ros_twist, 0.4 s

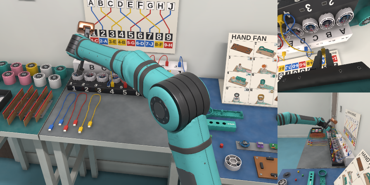R 1008 -16 945, 62 -48 -62, 61 80 0, 13. Base. Camera -111 387 1607, 70 -39 -59, -49 -87 0

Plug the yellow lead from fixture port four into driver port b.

twist: {linear: {x: 0.089, y: -0.010, z: -0.034}, angular: {x: -0.14, y: -0.18, z: -0.01}}
gripper: {position: 0.000}
cmd_vel: {linear: {x: 0.000, y: 0.000}, angular: {z: 0.000}}
